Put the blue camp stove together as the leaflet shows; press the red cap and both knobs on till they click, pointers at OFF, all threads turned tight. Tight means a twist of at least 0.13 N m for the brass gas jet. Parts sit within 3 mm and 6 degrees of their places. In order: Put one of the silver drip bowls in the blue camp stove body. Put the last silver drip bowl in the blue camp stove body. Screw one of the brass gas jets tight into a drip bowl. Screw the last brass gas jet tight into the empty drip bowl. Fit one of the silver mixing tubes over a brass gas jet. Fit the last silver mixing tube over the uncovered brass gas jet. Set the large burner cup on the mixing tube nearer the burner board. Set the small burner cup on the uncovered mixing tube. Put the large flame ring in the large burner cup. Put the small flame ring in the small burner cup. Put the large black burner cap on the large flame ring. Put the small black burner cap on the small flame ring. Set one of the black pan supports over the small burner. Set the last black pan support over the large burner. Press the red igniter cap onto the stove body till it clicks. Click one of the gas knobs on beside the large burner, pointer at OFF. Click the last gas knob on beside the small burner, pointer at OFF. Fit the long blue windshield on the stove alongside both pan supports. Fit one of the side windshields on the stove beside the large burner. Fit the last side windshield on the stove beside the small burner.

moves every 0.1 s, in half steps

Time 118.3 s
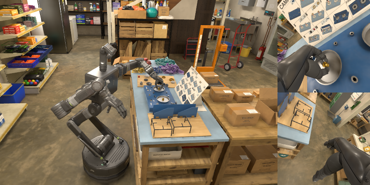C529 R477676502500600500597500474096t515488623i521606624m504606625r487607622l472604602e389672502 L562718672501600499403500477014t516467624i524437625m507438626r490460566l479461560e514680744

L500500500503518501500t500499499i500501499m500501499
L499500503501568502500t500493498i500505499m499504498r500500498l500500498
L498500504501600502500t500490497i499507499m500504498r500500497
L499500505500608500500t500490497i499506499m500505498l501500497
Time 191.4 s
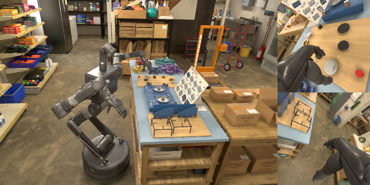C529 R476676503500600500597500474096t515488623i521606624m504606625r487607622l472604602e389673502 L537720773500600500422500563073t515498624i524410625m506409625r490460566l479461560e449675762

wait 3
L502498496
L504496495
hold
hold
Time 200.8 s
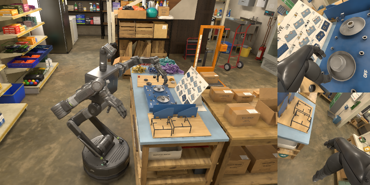C529 R476676502500600500597500474096t515488623i521606624m504606625r487607622l472604602e389672502 L570705681500600500418500558059t515490624i524416625m506415625r490460566l479461559e501678753

L573518603500476500500t501500500m500501500
L574520605502472499500t500501500
L575520602502470499500
L573522603502470499500
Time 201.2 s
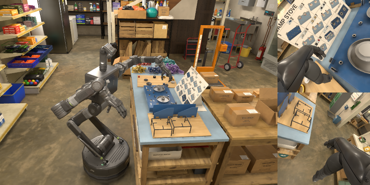C529 R476676503500600500597500474096t515488623i521606624m504606625r487607622l472604602e389672502 L584709702500600500409500542059t515490624i524416625m506416625r490460567l479461559e499677754

L575520602500472500500r500500499
L575520602502472499500
L575520602502474499500
L568524594502478499500
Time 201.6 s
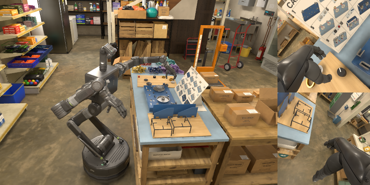C529 R476676503500600500597500474096t515488623i521606624m504606625r487607622l472604602e389672502 L599713722499600500403499525059t515490624i524416625m506416625r490460566l479461559e503680751

L560528585501482497500
L545530559501488497500
L527528533
L511520510502498499500
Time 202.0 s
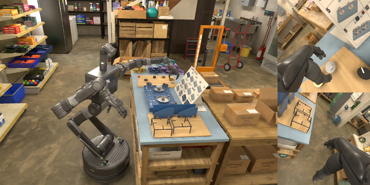C529 R477676503500600500597500474096t515488623i521606624m504606625r487607622l472604602e389672502 L608719736500600499401500516059t515490624i524416625m506416625r490460566l479461559e508683748

hold
hold
hold
hold
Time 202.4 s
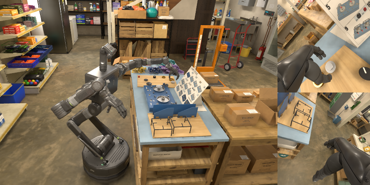C529 R477676503500600500597500474096t515488623i521606624m504606625r487607622l472604602e389672502 L608720736500600500401500516059t515490624i524416625m506416625r490460566l479461559e508683748

hold
hold
L499496498
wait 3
L499510498
L499524498
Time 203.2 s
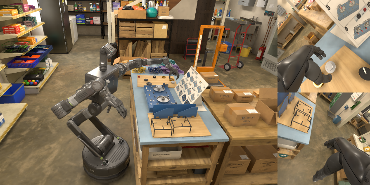C529 R477676503500600500597500474096t515488623i521606624m504606625r487607622l472604602e389672502 L608721736500600500401500516059t515490624i524416625m506416625r490460566l479461559e508683748

L499536498
L499538498t500497500i500503500m500503500
L499532498t500492500i500509500m500508500
L500524500t500499500i500501500m500501500
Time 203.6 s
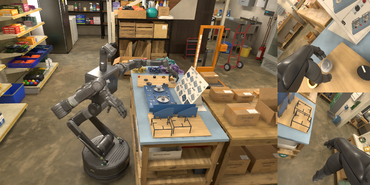C529 R477676503500600500597500474096t515488623i521606624m504606625r487607622l472604602e389672502 L608728735500600500401500516053t515488624i524420625m506419625r490460566l479461559e508684748

L500512500t500494500i500503500m500503500r500500499l500500499
Lt500499500i500502500m500502500r499500500l500500501
Lt500496500i500505500m500505500l500500501
Lt500496500i500505500m500505500r500500501l500500501
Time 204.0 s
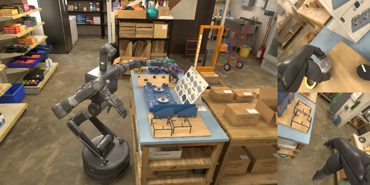C529 R477676503500600500597500474096t515488623i521606624m504606625r487607622l472604602e389672502 L608730736500600500401500516045t515484624i524424625m506423625r490460566l479461560e508684748

Lt500496500i500504500m500505500
Lt500499500i500501500m500501500
Lt500493499i499503499m500503499r500500499l500500499
L499492498t501486497i499506499m500506498r500500497l501500497
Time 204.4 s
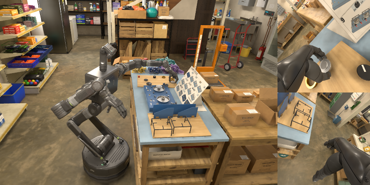C529 R477676503500600500597500474096t515488623i521606624m504606625r487607622l472604602e389672502 L608730736500600500401500516041t515482624i524426625m506426625r490460566l479461559e508684748

L499482498t501482497i499508499m500508498
L498462492t501484497r500500497l501499497
L491438482500502500500t501483496i499510498m500510497r500500497l501500497
L483426456500504500500r500500497e498482504
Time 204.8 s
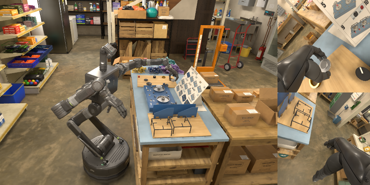C529 R477676503500600500597500474096t515488623i521606624m504606625r487607622l472604602e389672502 L607721733500600500401500516039t515481624i524427625m506426625r490460562l479461556e507683748

L473428423500504500500t501484497r500500497l500500498
L462444394500506500500t501483497m500509498r500500497l500500498
L456464380500508500500
L456478375500508500500r500499497l500499498
